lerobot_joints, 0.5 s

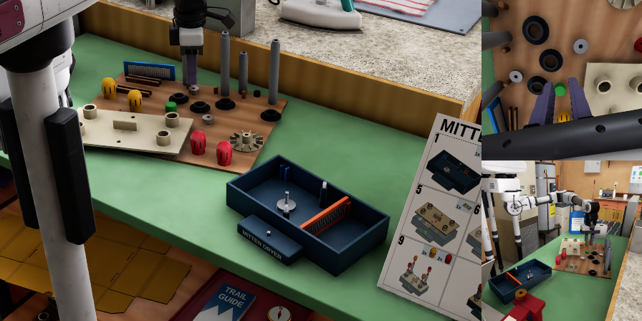R joints -53 99 93 97 81 86 15, 766 38 102, 0 0 -100, -85 -52 0, 21. Torso joints 611. Base. Camera -363 -627 768, 75 36 -56, 45 -90 2
{"j1.pos": -52.9, "j2.pos": 99.2, "j3.pos": 93.0, "j4.pos": 97.3, "j5.pos": 81.1, "j6.pos": 85.7, "j7.pos": 14.8, "grip.pos": 19, "t1.pos": 610.8, "forward.pos": 0.0, "left.pos": 0.0, "turn_left.pos": 0.0}

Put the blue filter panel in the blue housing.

{"j1.pos": -52.5, "j2.pos": 97.4, "j3.pos": 93.7, "j4.pos": 77.4, "j5.pos": 82.0, "j6.pos": 87.7, "j7.pos": 45.0, "grip.pos": 19, "t1.pos": 610.8, "forward.pos": -0.1, "left.pos": 0.0, "turn_left.pos": 0.0}
